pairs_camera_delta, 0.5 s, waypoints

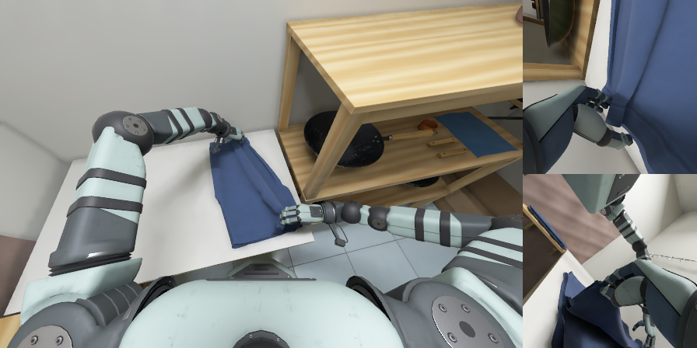R 76 152 556, -75 35 56, -66 -36 -66, 0, tips 14 39 102, 18 50 106, 3 49 105, -11 43 103. L -133 -146 787, -33 17 93, -92 15 -35, 62, tips 12 -2 104, 18 -76 105, 3 -76 105, -10 -77 102. Base. Head 0 57. Camera 627, 0 -54 -84

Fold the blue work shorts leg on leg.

R: position x=+0 y=+0 z=+0 thumb thumb_x=+5 thumb_y=+32 thumb_z=-23 index index_x=-2 index_y=-28 index_z=-15 middle middle_x=+1 middle_y=-13 middle_z=-7 ring ring_x=+1 ring_y=-1 ring_z=+0 | L: position x=-3 y=-7 z=-6 rotation rx=-2.3 ry=+12.8 rz=-15.3 grip=+1 thumb thumb_x=+0 thumb_y=+0 thumb_z=+0 index index_x=+0 index_y=-1 index_z=+0 middle middle_x=+0 middle_y=+0 middle_z=+0 ring ring_x=+0 ring_y=+0 ring_z=+0 | base forward=+0 left=+0 turn_left=+0.0 | head pan=+0.2 tilt=+0.0
